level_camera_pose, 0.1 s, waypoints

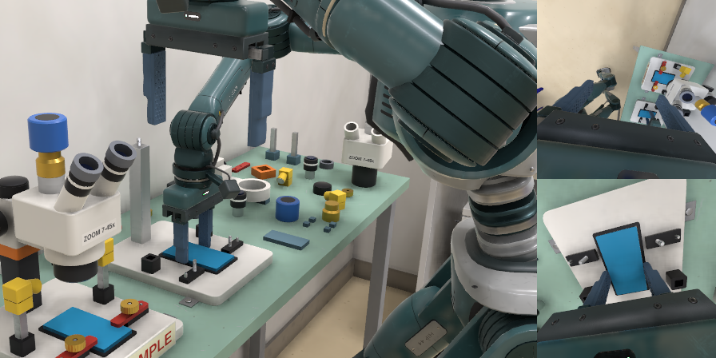R -105 524 1060, 0 100 0, -49 1 -87, 57. L -55 189 668, -1 100 1, -87 -1 48, 110. Base. Camera 541, 2 35 94, 100 -4 0
R474631515500600500451501413057 L486547417499600501413499548110 B500500500

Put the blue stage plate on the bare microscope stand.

R474631515500600500451500413068 L486547417499600500413499549110
